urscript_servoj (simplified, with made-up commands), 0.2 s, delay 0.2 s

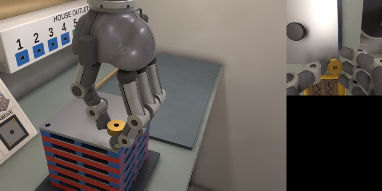R joints 20 38 75 103 -63 84 -148, 480 289 223, 0 0 -100, -99 -16 0, 25, tips 0 -24 175, 30 19 177, 0 24 179, -30 19 177. Torso joints 764. Base. Camera 270 530 462, 47 -72 -51, -82 -57 4
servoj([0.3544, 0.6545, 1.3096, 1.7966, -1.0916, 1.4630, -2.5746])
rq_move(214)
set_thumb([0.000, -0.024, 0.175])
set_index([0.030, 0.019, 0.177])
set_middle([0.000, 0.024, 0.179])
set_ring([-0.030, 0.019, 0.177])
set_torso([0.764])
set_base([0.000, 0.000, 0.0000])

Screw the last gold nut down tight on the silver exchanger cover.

servoj([0.3461, 0.6671, 1.2954, 1.8120, -1.0986, 1.4368, -2.5537])
rq_move(239)
set_thumb([0.000, -0.020, 0.174])
set_index([0.030, 0.020, 0.177])
set_middle([0.000, 0.017, 0.177])
set_base([0.000, 0.000, -0.0001])
